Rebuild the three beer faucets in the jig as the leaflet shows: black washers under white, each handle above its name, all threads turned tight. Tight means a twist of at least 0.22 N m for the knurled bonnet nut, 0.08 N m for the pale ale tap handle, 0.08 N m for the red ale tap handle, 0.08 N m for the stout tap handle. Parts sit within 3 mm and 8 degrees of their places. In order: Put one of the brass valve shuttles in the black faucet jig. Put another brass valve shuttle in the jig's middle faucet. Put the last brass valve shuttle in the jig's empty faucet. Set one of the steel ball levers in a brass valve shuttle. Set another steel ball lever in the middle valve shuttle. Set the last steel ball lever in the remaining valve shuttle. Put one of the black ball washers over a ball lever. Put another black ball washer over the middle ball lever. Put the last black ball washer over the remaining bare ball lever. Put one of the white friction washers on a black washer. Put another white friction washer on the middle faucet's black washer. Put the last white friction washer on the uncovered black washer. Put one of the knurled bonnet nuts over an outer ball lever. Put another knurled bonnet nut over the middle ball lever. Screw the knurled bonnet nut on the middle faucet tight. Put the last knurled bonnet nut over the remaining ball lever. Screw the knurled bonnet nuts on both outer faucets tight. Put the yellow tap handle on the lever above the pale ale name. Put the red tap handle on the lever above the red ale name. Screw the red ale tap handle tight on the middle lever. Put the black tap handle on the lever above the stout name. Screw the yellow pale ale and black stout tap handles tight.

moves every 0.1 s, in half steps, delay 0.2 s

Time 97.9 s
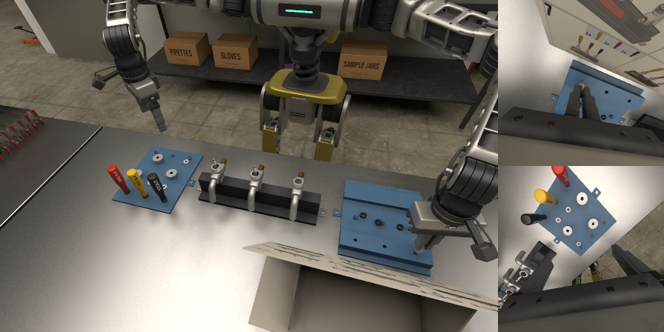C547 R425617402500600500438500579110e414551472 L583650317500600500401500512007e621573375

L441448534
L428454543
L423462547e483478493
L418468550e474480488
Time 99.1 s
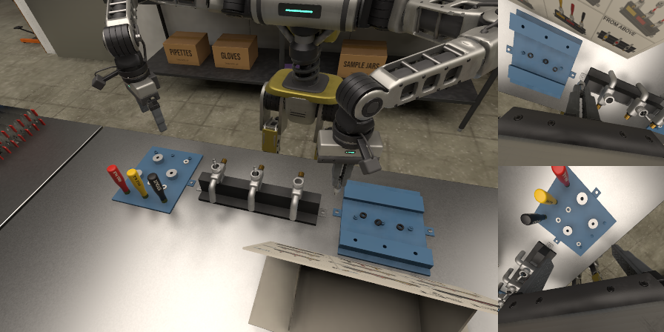C547 R425617402500600500438500579110e414551472 L540624344500600500401500512007e607561370

L431494541e444490493
L454510528e459496496
L477520514
L492516504
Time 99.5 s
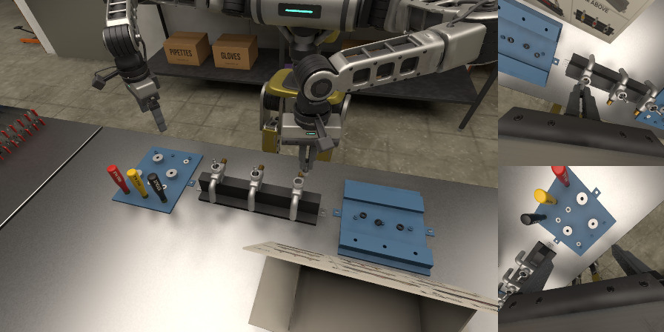C547 R425617402500600500438500579110e414551472 L522621354500600500401500512007e594558367

hold
L500500500
L500500500
hold
hold
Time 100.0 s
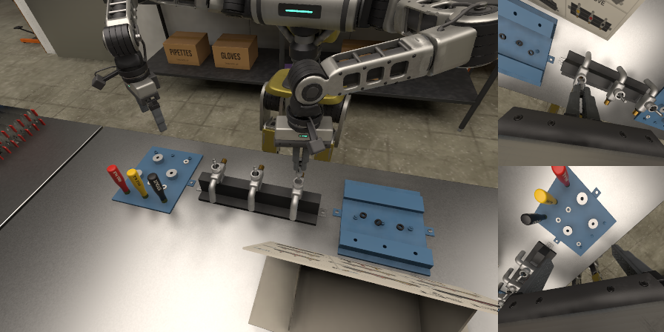C547 R425617402500600500438500579110e414551472 L520623355500600500401500512007e591559367

hold
L500508500
L500518500
L500524500
L498526499
L500530500
L500534500
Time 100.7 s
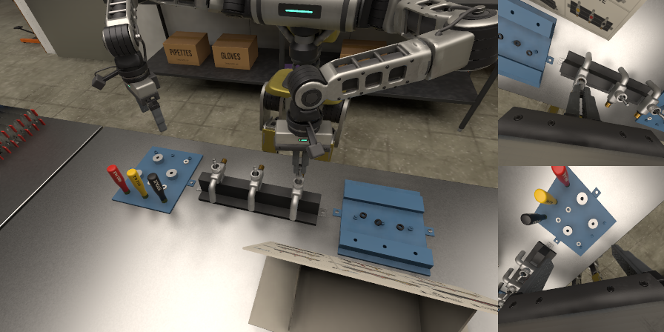C547 R425617402500600500438500579110e414551472 L520626355500600500401500512007e591561367

L500528500
L500518500
L500508500
hold
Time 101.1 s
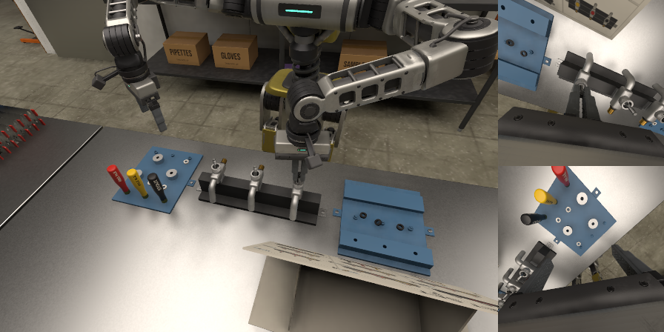C547 R425617402500600500438500579110e414551472 L520633355500600500401500512007e590564366

hold
L500500500500500500511
hold
hold
